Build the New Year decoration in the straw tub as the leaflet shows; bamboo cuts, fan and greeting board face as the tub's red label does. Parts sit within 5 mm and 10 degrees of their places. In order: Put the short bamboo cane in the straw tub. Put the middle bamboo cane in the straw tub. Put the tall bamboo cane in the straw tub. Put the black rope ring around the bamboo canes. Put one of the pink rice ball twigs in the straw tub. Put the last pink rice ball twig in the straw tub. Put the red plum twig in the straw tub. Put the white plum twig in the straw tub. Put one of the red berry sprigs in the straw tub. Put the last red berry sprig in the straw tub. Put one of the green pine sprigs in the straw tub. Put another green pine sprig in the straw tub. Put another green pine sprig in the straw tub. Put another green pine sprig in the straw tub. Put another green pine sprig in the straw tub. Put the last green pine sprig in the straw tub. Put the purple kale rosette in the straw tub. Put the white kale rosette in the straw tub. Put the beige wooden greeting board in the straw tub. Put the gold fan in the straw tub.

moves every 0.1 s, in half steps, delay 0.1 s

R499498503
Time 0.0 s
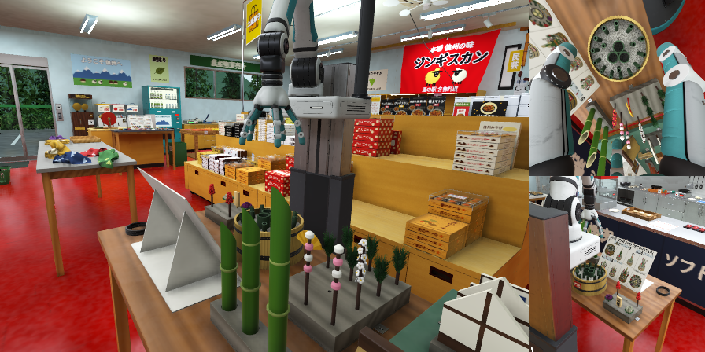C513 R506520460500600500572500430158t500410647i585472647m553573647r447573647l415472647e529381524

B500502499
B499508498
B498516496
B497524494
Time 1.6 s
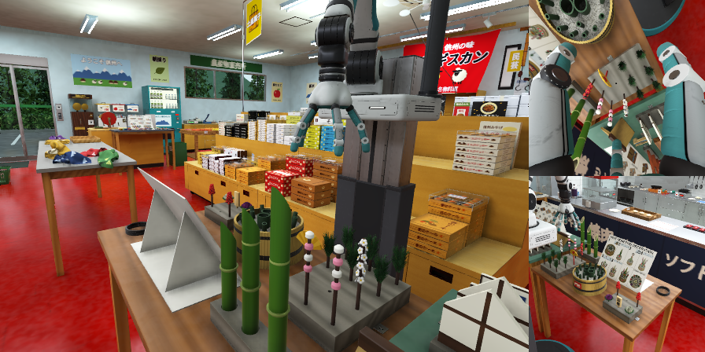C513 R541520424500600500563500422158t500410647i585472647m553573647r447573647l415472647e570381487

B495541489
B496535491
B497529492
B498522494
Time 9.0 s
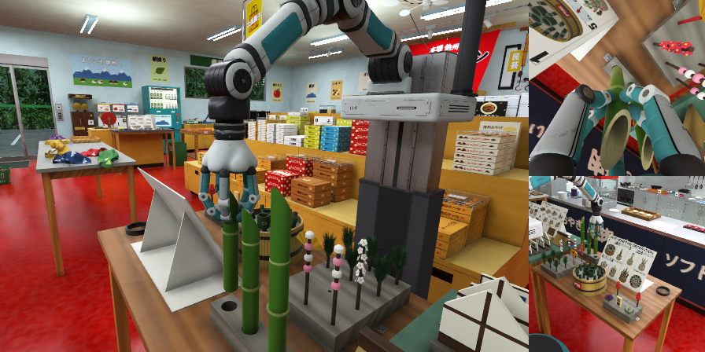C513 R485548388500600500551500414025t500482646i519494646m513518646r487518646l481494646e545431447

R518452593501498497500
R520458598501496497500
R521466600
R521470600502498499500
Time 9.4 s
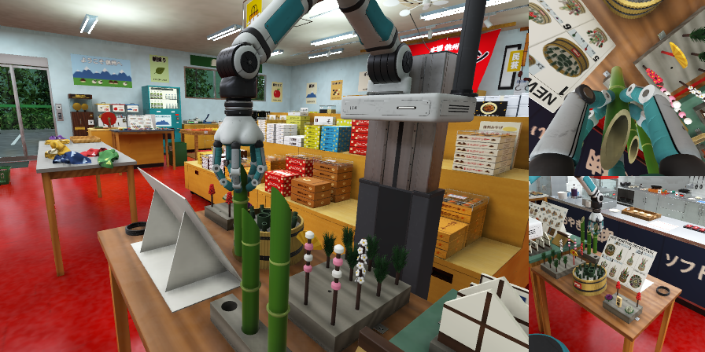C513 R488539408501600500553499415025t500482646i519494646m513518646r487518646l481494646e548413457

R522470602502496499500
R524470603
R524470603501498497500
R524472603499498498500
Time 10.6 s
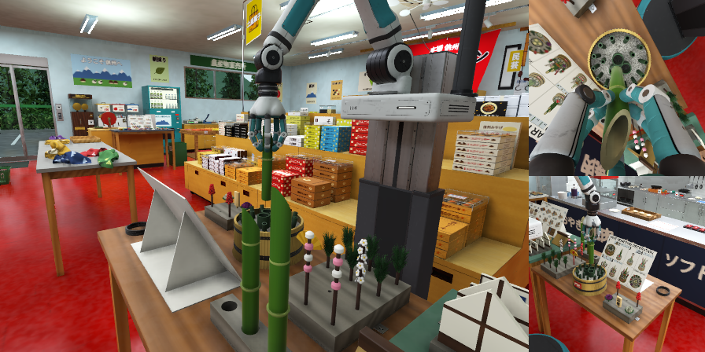C513 R504527472500600499558499419025t500482646i519494646m513518646r487518646l481494646e562383491

R505540522
R501534508
R503520501
hold
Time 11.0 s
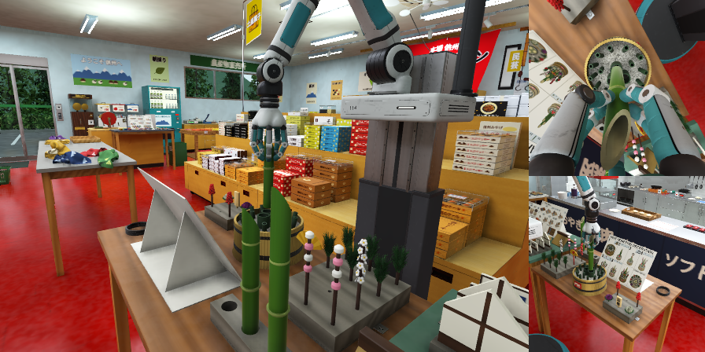C513 R505535476500600500558500419025t500482646i519494646m513518646r487518646l481494646e557386492

hold
hold
R501498502
hold
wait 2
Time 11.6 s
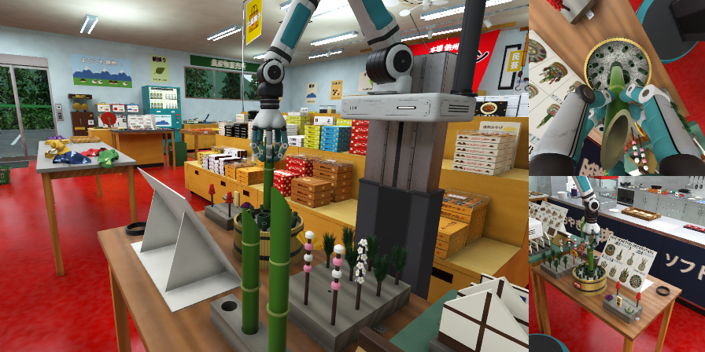C513 R505535476500600500558500419025t500482646i519494646m513518646r487518646l481494646e557386492

hold
R500502500
R497506499
R497508499
R500508500t500524485i468510476m478472475
R501510502
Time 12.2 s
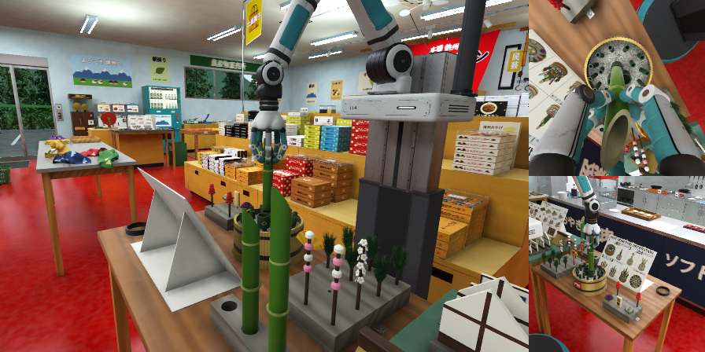C513 R504537476500600500558500419025t500482646i519494646m513518646r487518646l481494646e555387491

R501510502
R501508502
R501508502
R503508501
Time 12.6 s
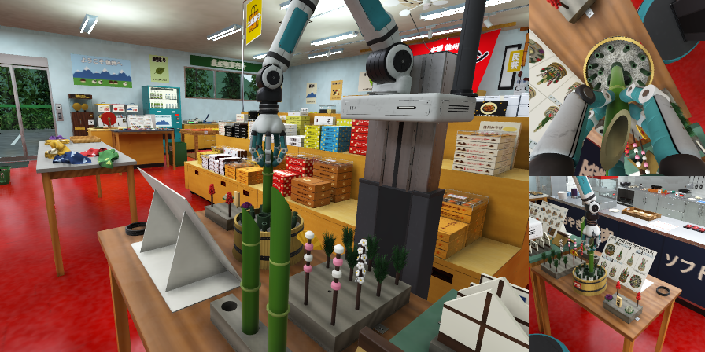C513 R504539476500600500558500419025t500482646i519494646m513518646r487518646l481494646e554389491

R503510503
R503510503
R501508502
R501508502
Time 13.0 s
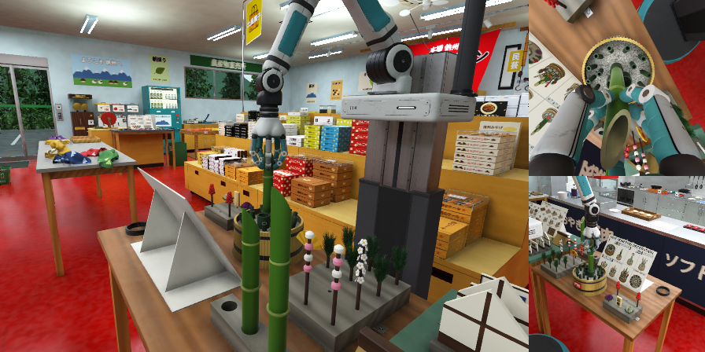C513 R505542476500600500558500419025t500482646i519494646m513518646r487518646l481494646e552390490

R503508501
R503508503
R503510503
R501510502
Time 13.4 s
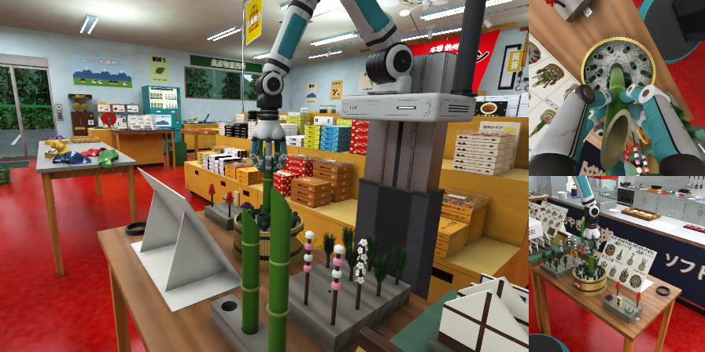C513 R505544476500600500558500419025t500482646i519494646m513518646r487518646l481494646e551391490

R501508502r524472473
R501508502
R503508501
R503508501t500519488i473508482m481477481r520477480l527510481
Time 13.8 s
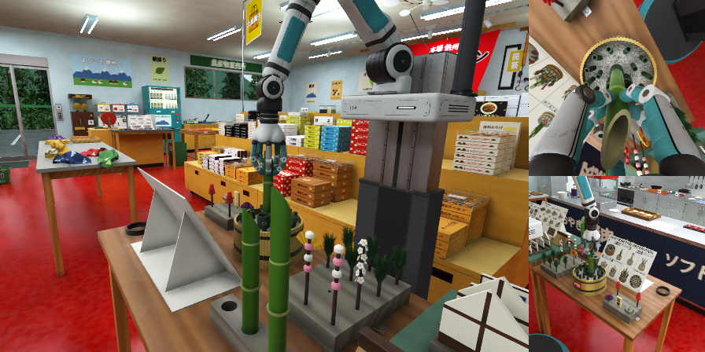C513 R505546476500600500558500419025t500482646i519494646m513518646r487518646l481494646e549393489

R501506502t500508496i489503494m492490494r508490494l511504494
R501504502t500499500i500500501m500500501r500500501l500500501
Ri501500500m500501500r500501500l499500500
hold
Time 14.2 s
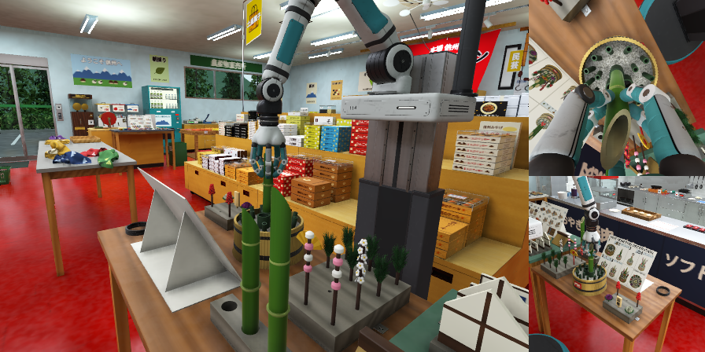C513 R504548476500600500558500419027t500481647i520494646m513519647r486519647l480494647e548394489

Rt500500499i500500499m500500499r500500499l500500499
Rt500498499i502499499m501501499r499501499l498499499
Rt500492499i506498499m504505499r497505499l494498499
Rt500488500i509497500m506508500r495507500l491497500
Rt500492500i506498500m504506500r496505500l494498500
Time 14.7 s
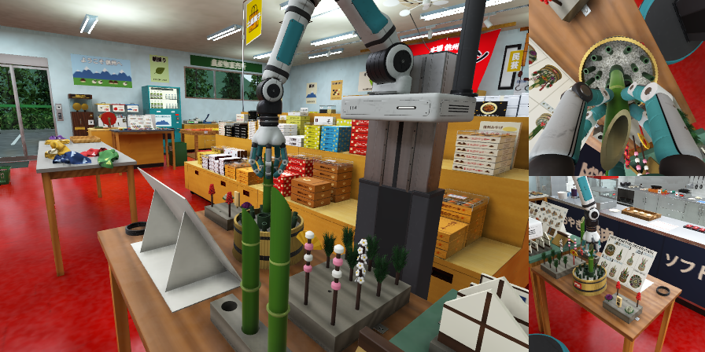C513 R505548476500600500558500419033t500478646i523493646m515521646r485521646l477493646e548394489

R501496502t500497501i503499501m501502501r498502501
R501480502m499499500r501499500
R503458501m499498500r501499500
R503440501
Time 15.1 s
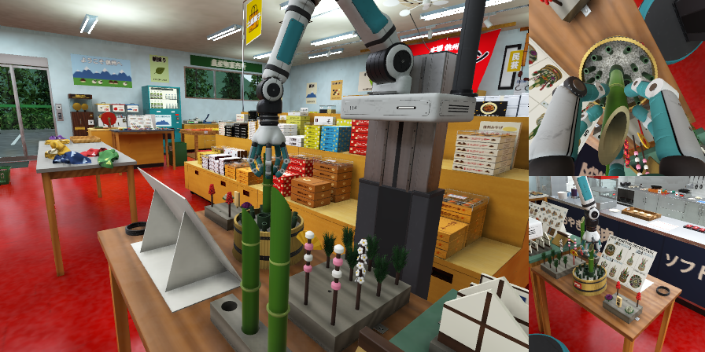C513 R505547476500600500558500419046t500470646i529491646m519526647r481525647l471491646e549393489

R501432502
R501428502
R500428500
R499434487500504500500
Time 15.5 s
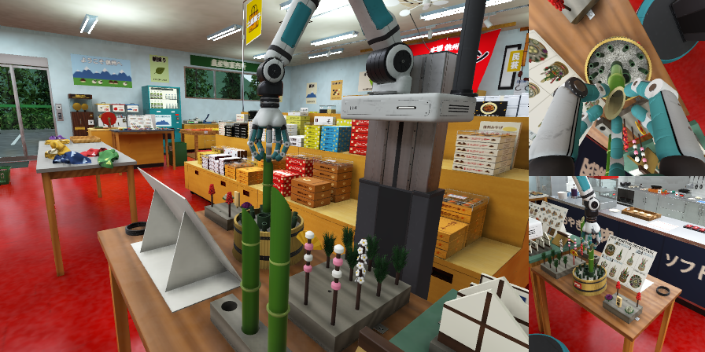C513 R505532476500600500558500419044t500470647i528491647m518525646r482525647l471491646e559385492

R498442470500512500500
R494458448501522497500
R491474427501530497500
R488486415501534497500
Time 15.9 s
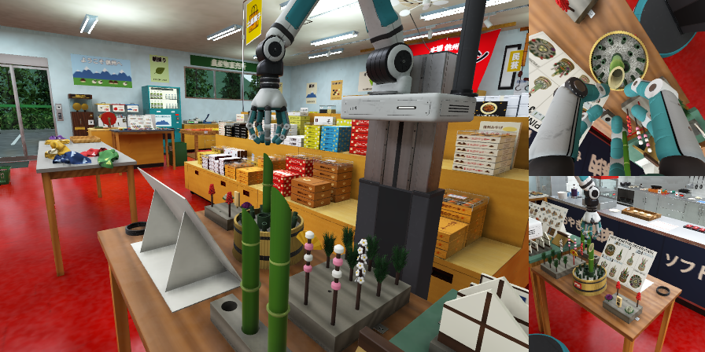C513 R504520469500600500550500413044t500470647i528491647m518525646r482525647l471491646e567381492

R489492413499536498500t500499500i501499500m500501500l499499500
R491496412499536498500t500498500i502499500r499501500
R492498414499536498500
R492500414500536500500
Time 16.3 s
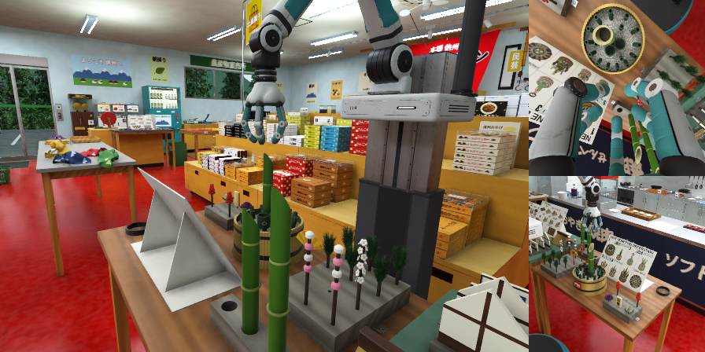C513 R502518450502600501525501403045t500469647i529491647m518525646r482525647l471490646e564384484

R490500415500536500500
R493500416500536500500
R493502416500536500500
R493502416500536500500
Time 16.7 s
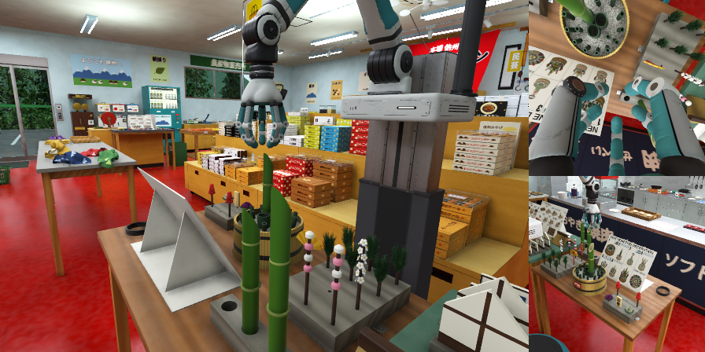C513 R500518430502600502498502400047t500468647i530490647m518525646r481526647l470490646e561389475

R493502416500536500500
R493502416498536501500
R493502416498536501500
R494502417501536502500
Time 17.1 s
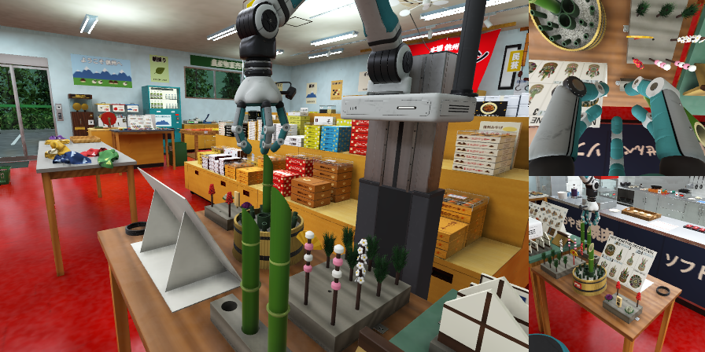C513 R498519410503600502470502405047t500468647i530490647m518526646r481526647l470490646e558397465

R495504417501534502500
R496506418499534503500
R497508420497536503500
R497510420496536502500
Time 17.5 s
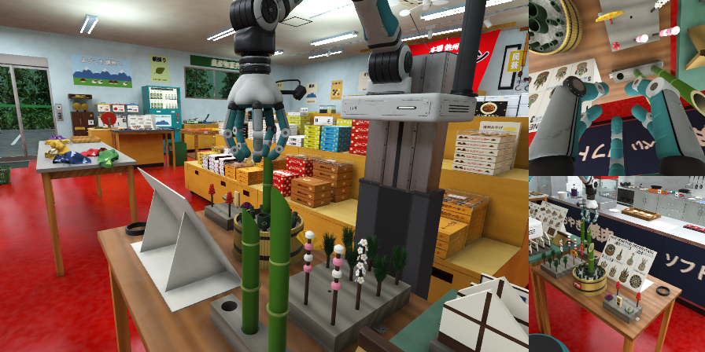C513 R497521391502600502446503416047t500468647i530490647m518526646r481526647l470490646e556407455

R497514420498536501500
R497524431499532503500
R501534443497526503500
R500536465497518503500
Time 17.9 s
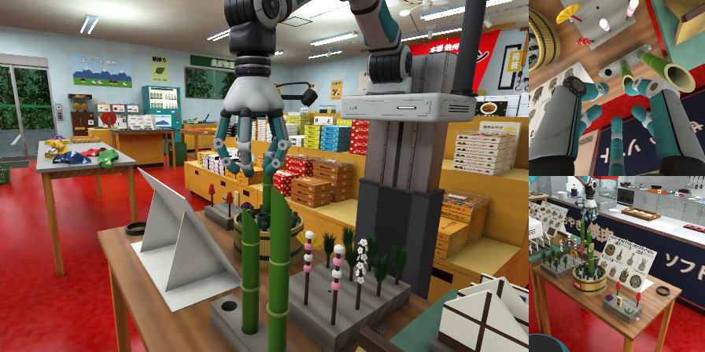C513 R496525373501600501425502433047t500468647i530490647m518526646r481526647l470490646e555420445

R500534485
R499522498498502501500
hold
hold
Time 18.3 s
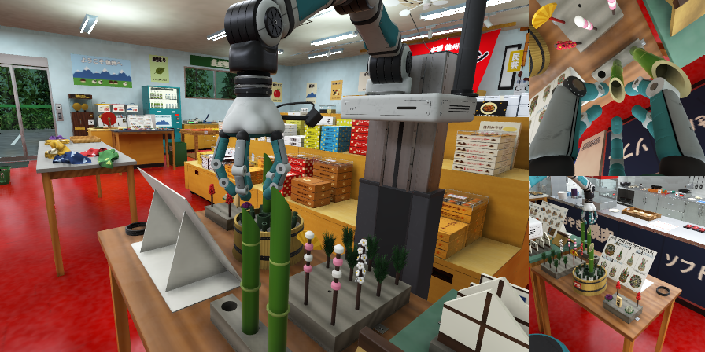C513 R496532368500600501420500440047t500468647i530490647m518526646r481526647l470490646e554428441

hold
hold
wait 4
R500520504
R498544505
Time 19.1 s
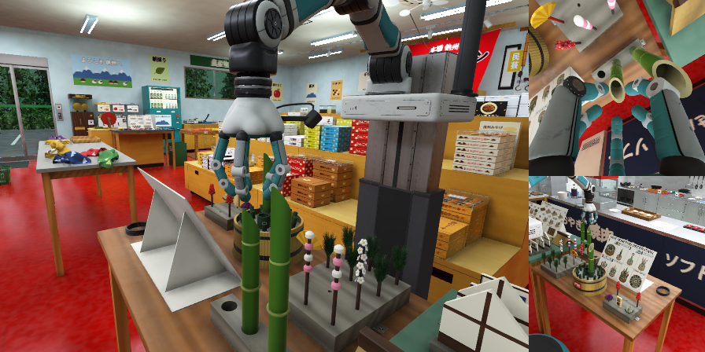C513 R496532368500600500420500440047t500468647i530490647m518526646r481526647l470490646e554427442

R498560505
R500562504
R502562504
R502560504t500502500i498501500m500499500r501499500
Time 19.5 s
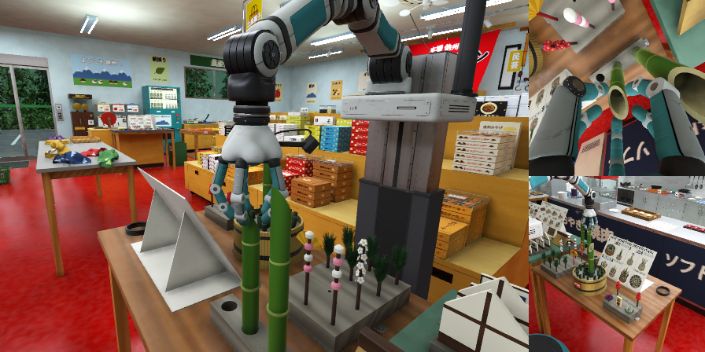C513 R495544368500600500420500440047t500468647i530490647m518526646r481526647l470490646e552435440

R502550504t500505500i495502500m498496500r503496500l504502500
R499534503t500505500
R502516504t500505500i495501500m497496500r503496500
R502504504t500505500i495501500m497496500r503496500l504501500
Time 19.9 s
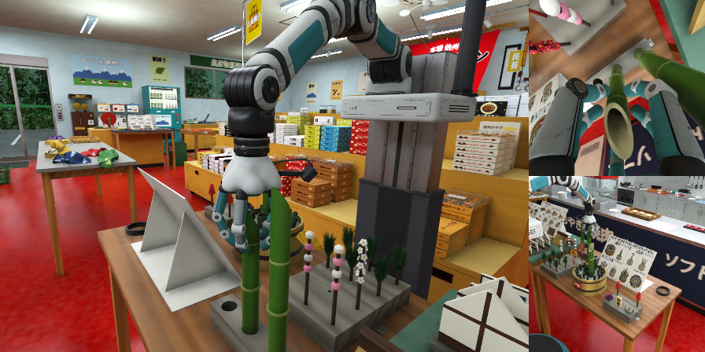C513 R495556368500600500420500440041t500472647i527492647m517523646r483523647l473491646e551443438

Rt500505500i495501500m497496500r503496500l504501500
Rt500505500i495502500m497496500r503496500
Rt500505500i495502500m497496500r503496500l504501500
Rt500501500i494502500m497496500r502498500l504501501
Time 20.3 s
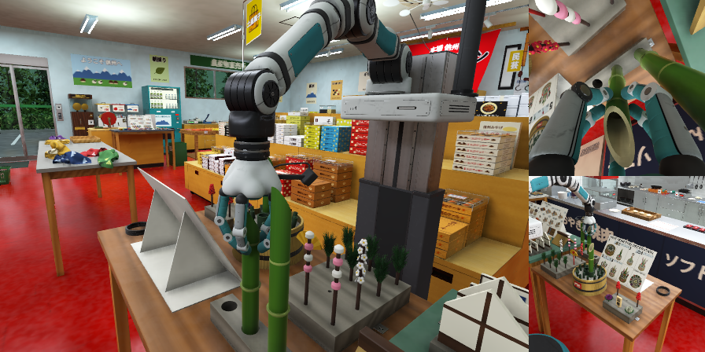C513 R496556368500600500420500440030t500478647i522493647m514519647r486519647l477492646e551443438

Ri499500499m500500499r500499499l504501500
R502496504t500506497i492503496m496494496r505493496l505502497
R502478504t500517491i479507487m488483488r514482487l519506488
R499456503t500525485i468511477m480473479r520473478l529510479
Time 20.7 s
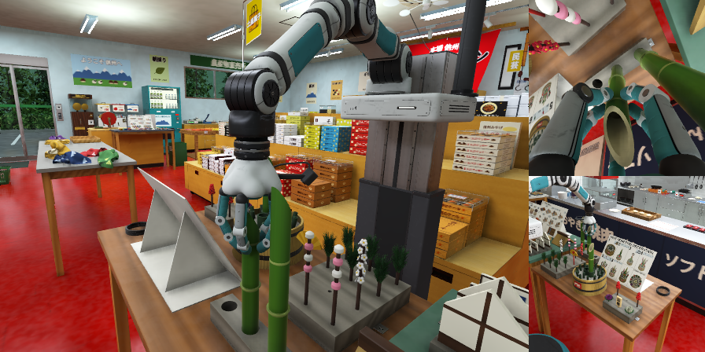C513 R496556368500600500420500440029t500479647i521493647m513518647r486518647l479493647e551443438

R500440504t500526483i465512473m478471475r522470474l532511476
R502436505m479471475
R502432510i466511474
R502432519t500525484r523471474
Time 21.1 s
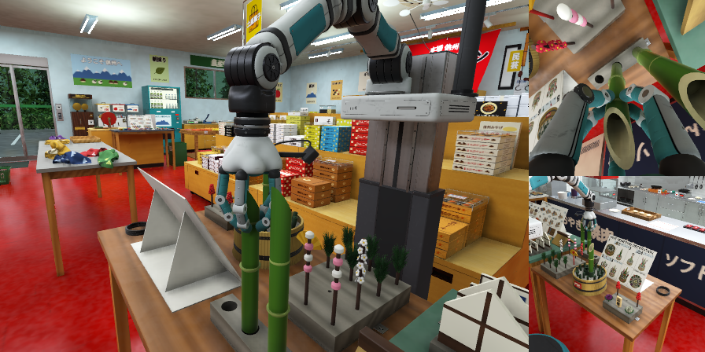C513 R496545369500600500420500440025t500481646i519494646m512517646r487517646l480494645e552435440

R503436547501500497500
R506444572503498497500
R507452589
R511460598501498497500
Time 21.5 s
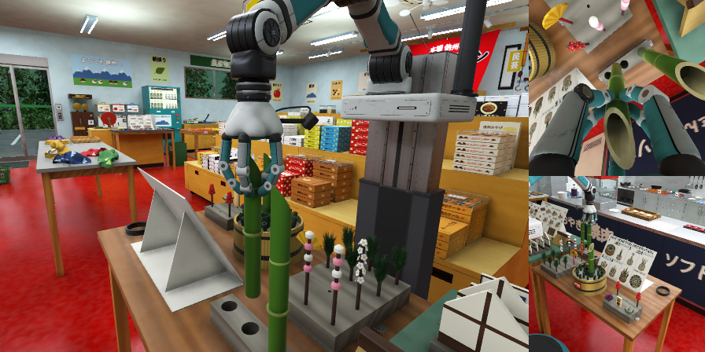C513 R496532378501600501420501439025t500481646i519494646m512517646r487517646l480494645e554420446

R513466602501496497500
R513470602
R515474601502498499500
R517474602502496499500
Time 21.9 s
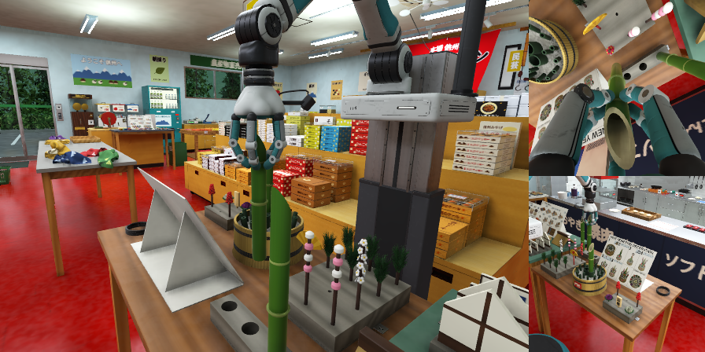C513 R499525399502600501422502438025t500481646i519494646m512517646r487517646l480494645e557403458

R517474602
R517474602
R517476602499498498500
R519476601500496500500
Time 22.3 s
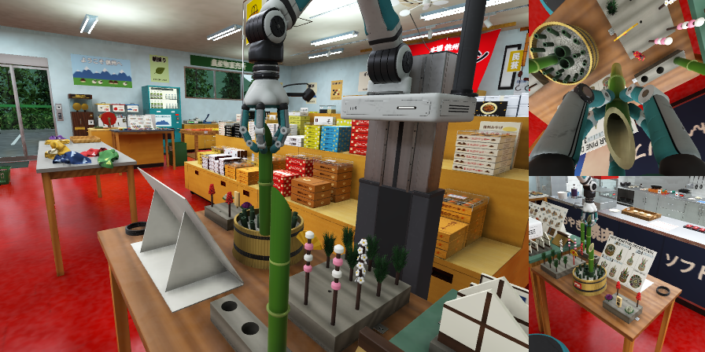C513 R502519421502600501423502437025t500481646i519494646m512517646r487517646l480494645e562391470

R520478603
R519478601500498500500
R522482602500498500500
R521486600501498502500
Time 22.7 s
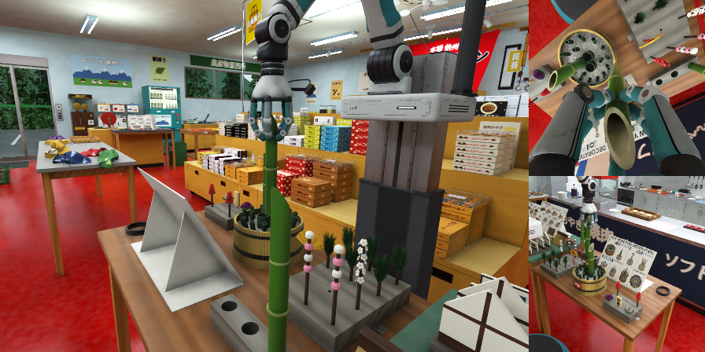C513 R506515443502600500424501435025t500481646i519494646m512517646r487517646l480494645e568382483

R521494596501498502500
R517502587
R513520562
R506536539
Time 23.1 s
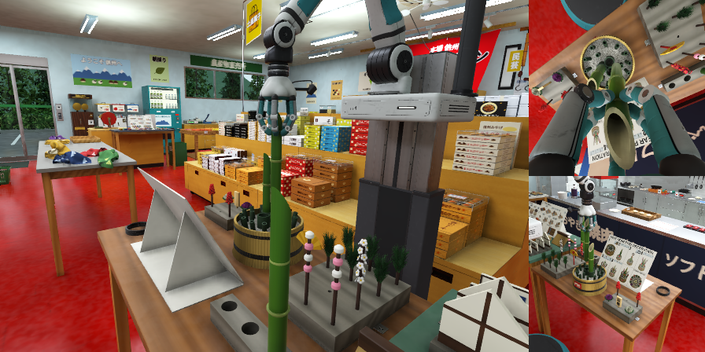C513 R511514464500600499425500434025t500481646i519494646m512517646r487517646l480494645e574377493

R502542519501498502500
R501536506m478472475r524472474
R503518503
R503504503
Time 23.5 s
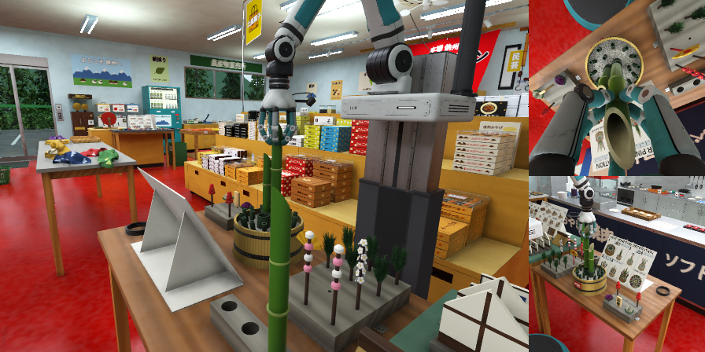C513 R511522469500600500426500433025t500481646i519494646m512517646r487517646l480494645e570379492

hold
hold
hold
hold
hold
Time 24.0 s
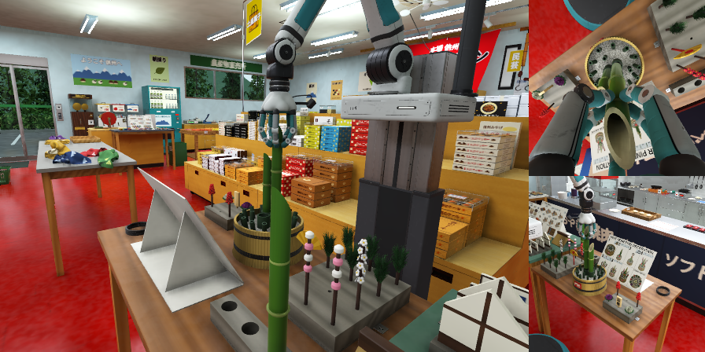C513 R511523469500600500426500433025t500481646i519494646m512517646r487517646l480494645e569380492

R502498499
hold
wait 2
R502500504
R503506503
